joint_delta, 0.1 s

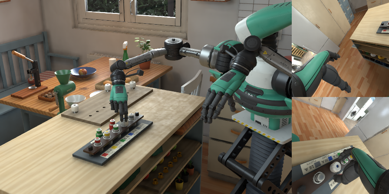R joints 108 75 -107 86 -54 65 117, 499 -372 90, -1 0 -100, 45 90 0, 57, tips 14 11 124, 24 83 126, 6 83 125, -10 40 62, -21 39 58. L joints 108 58 -67 121 79 -98 60, 443 171 298, 0 0 -100, -100 0 0, 96, tips 15 12 123, 21 -106 124, 4 -106 125, -13 -107 122, -28 -104 102. Torso joints 263. Base. Camera 1123 885 747, -47 -80 -38, -86 52 -2

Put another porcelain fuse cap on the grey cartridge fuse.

R473400516360569667251501t500500500i500500500m500500500r500499503l500500502 L500500500499500501499500 B500500500
